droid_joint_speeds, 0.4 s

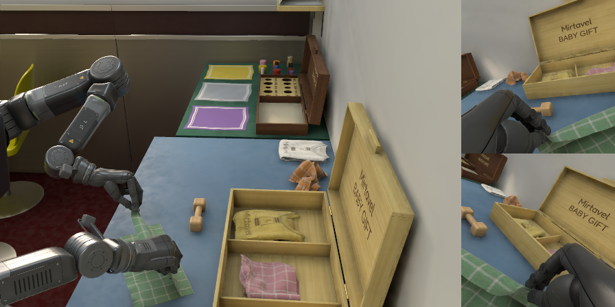R joints 105 54 -104 101 -99 23 -155, 595 -141 873, 18 35 -92, 80 49 34, 0, tips 14 37 126, 25 48 125, 7 51 127, -10 43 56, -22 42 51. L joints 120 22 -118 136 35 -97 152, 467 57 890, 48 -23 -85, -83 -44 -35, 0, tips 16 -46 124, 25 -50 126, 6 -49 124, -10 -43 56, -22 -42 51. Torso joints 182. Base. Camera 804 -889 1561, -8 88 -47, 100 8 -1

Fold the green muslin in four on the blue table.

[-0.03, 0.04, 0.00, 0.05, -0.11, -0.04, 0.07, 1.00, 0.000, 0.000, 0.000, 0.000, 0.000, 0.000, 0.000, 0.000, 0.000, 0.000, 0.000, 0.000, 0.000, 0.000, 0.000, -0.05, -0.08, -0.01, 0.00, 0.00, -0.09, 0.04, 1.00, 0.000, 0.000, 0.000, 0.000, 0.000, 0.000, 0.000, 0.000, 0.000, 0.000, 0.000, 0.000, 0.000, 0.000, 0.000, 0.000, 0.000, 0.000, 0.000]
